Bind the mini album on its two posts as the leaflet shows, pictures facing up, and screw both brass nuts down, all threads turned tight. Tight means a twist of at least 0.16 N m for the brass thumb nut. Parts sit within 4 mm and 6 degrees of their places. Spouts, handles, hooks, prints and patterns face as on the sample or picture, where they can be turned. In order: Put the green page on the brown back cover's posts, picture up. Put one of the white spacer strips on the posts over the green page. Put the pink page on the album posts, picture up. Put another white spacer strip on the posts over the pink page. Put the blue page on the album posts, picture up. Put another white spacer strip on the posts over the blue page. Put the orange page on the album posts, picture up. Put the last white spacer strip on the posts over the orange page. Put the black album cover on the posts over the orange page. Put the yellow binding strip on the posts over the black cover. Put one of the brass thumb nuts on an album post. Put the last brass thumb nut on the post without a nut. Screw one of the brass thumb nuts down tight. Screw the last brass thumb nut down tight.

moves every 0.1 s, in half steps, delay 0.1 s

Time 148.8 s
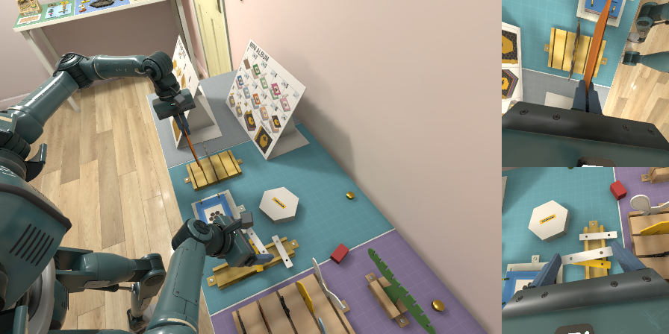C549 R492659327555576534554499416093e465585241 L438637409512598486408506462002e360596438

R466500539501462501500 L488454483481484520500
R466500539500462500500e500490508 L485480481478480523500
R466500539499460501500e499484516 L487492479477480522500
R467500538499460501500e500490511 L487500482475480523500e508500497
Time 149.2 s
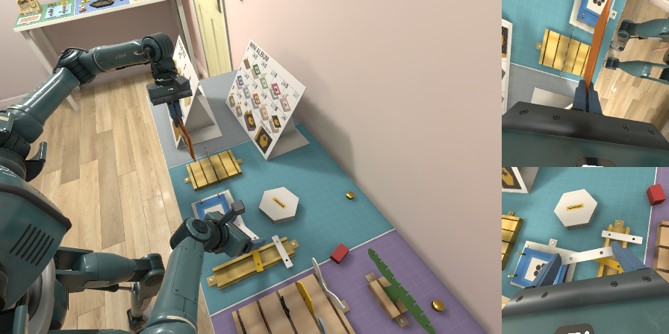C549 R485659336543576549575500434093e465584242 L435628406500597474413487452002e364592437

R466498537500462500500e502504507 L487500482475480523500
R466498537500462500500e503504511 L488498481477480525500
R464500538500462500500 L488498481477480525500
R464500538500462500500e502494521 L488498481477480522500
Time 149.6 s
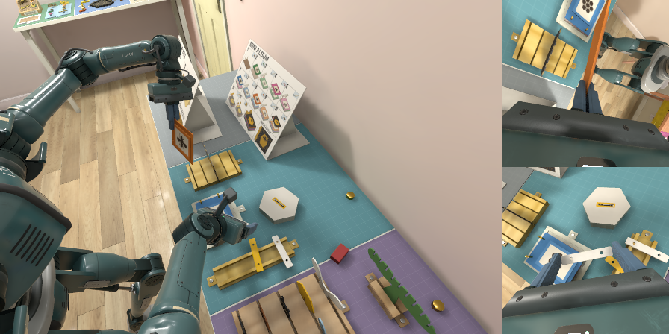C549 R478659344527577558591499459093e465583244 L433628401489589457426463444002e365593437

R466500534500462500500e502498521 L488498481477480522500
R466498534500462500500e503506520 L488496481477480522500
R464498535500462500500e504506523 L491496480478480523500
R464500535500460500500e504508525 L491496480477480525500
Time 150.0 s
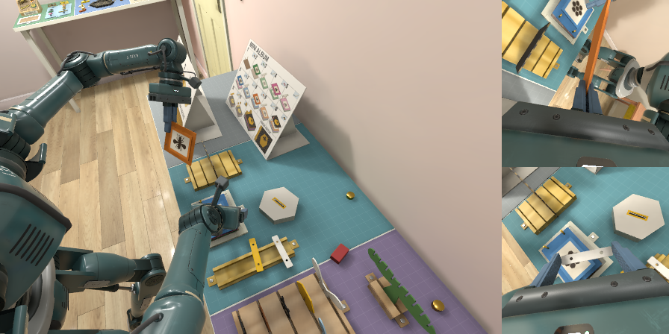C549 R470659351510577563599500485093e466582249 L430627397483578440442443442002e365595437

R464500535500460500500 L489496482475480523500
R463500534500460500500 L491496483477480522500
R464498532500462500500 L491496483477480522500
R467500529500464500500 L492494485481482520500
